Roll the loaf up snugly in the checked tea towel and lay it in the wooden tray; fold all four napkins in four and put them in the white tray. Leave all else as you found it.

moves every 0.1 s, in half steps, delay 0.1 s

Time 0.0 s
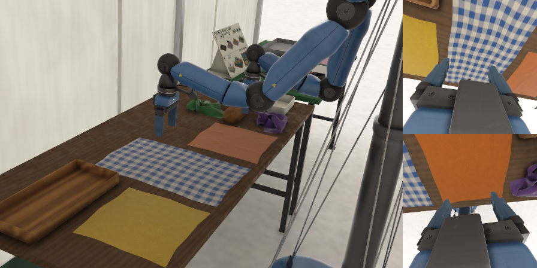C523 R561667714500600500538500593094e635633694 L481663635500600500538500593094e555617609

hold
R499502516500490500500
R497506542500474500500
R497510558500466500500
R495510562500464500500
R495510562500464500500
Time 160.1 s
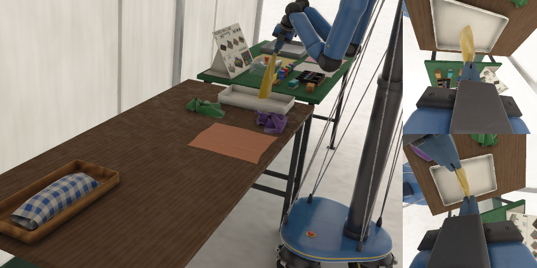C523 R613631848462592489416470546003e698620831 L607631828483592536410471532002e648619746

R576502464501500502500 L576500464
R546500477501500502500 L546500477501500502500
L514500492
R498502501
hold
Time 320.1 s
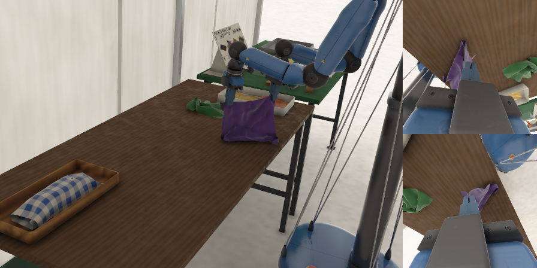C523 R591664749493599510564512424002e671621760 L542663720494599510452488587002e617617677

R499460506506488505500 L519462465507474502500
R500458503508486507500 L520460467506476505500
R501458504506486508500 L524460466506478508500
R501458504506486508500 L527460466506478508500
R501460502506484508500 L530460467508478507500
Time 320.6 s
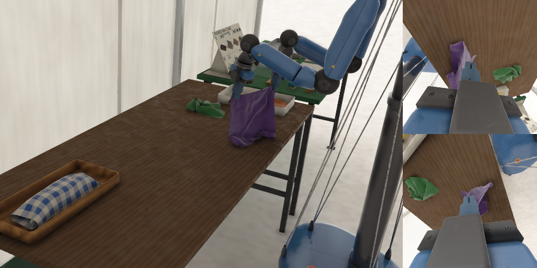C523 R590652751485598514572520433002e672621760 L548652710485598514434480572002e627620671

R500462500506484508500 L530460467508478507500
R500462500506486508500 L528462468508478507500
R500464500506486508500 L530466470508478507500
R501468502507486509500 L528468471506480508500
R502470499509486511500 L526468472506484511500
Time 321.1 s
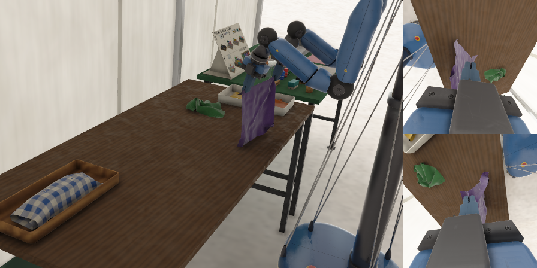C523 R590642751475595517578530446002e674621760 L556642701475595518422470555002e639622666

R502470496507484512500 L528470474506484511500
R504470495506484511500 L529472475506484511500
R505474494506486511500 L529474475507486512500
R505478494507486512500 L526478478507486512500
R502486496 L516486488
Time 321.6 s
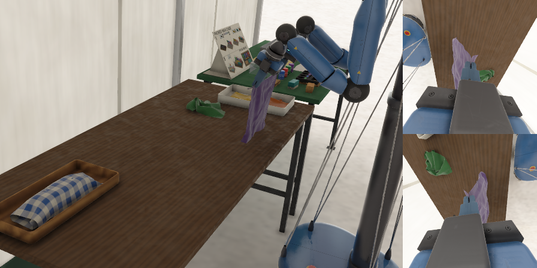C523 R591634749462591519581542460002e679622761 L564634694462591519419458541002e653621661

hold
hold
hold
hold
hold
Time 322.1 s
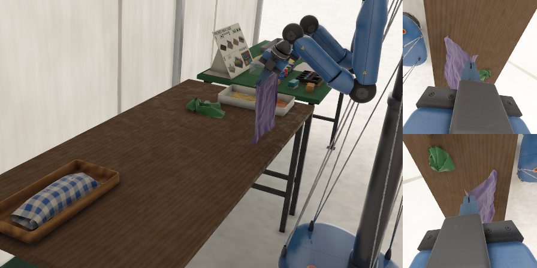C523 R591633749460590519581544462002e679622761 L565633693461590519419456539002e653621661

hold
hold
hold
L500500500
hold
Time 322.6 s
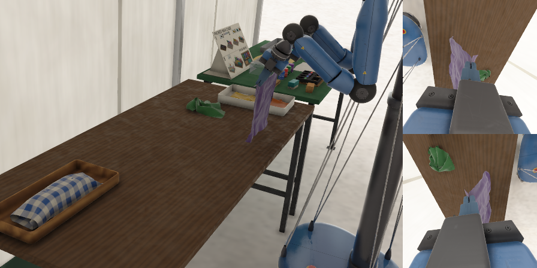C523 R591633749460590519581544462002e679622761 L565633693460590519419456539002e654621661

hold
hold
hold
hold
hold
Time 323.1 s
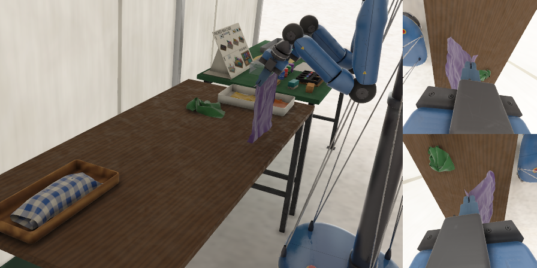C523 R591633749460590519581544462002e679622761 L565633693460590519419456539002e654621661

hold
hold
hold
hold
hold
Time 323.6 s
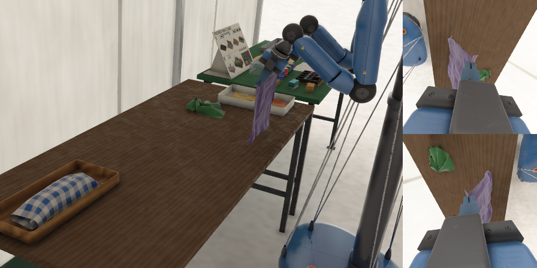C523 R591633749460590519581544462002e679622761 L565633693461590519419456539002e654621661

hold
hold
hold
hold
hold
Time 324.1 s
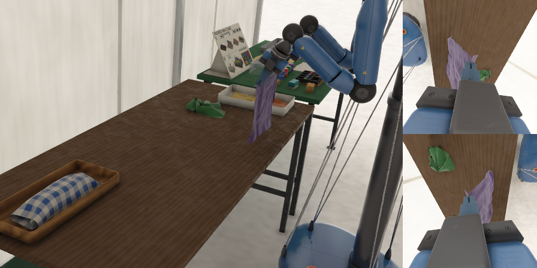C523 R591633749460590519581544462002e679622761 L565633693460590519419456539002e654621661

hold
hold
hold
hold
hold
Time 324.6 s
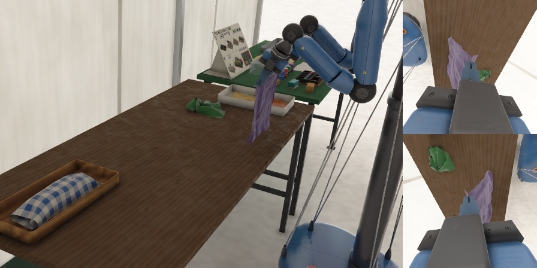C523 R591633749460590519581544462002e679622761 L565633693460590519419456539002e654621661

B498507500
B495517500
B492527500
L499500488503498500500 B490531501
B491531501
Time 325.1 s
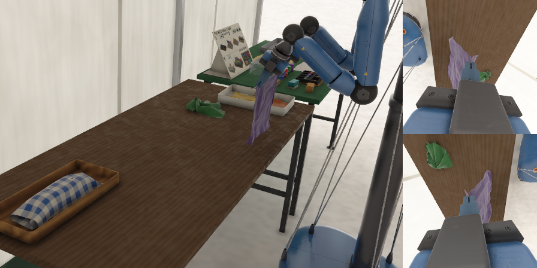C523 R590633739460590518581544462002e678622751 L564633683460590518419456538002e653621651

B493523500
B497511500
L501498514
hold
hold
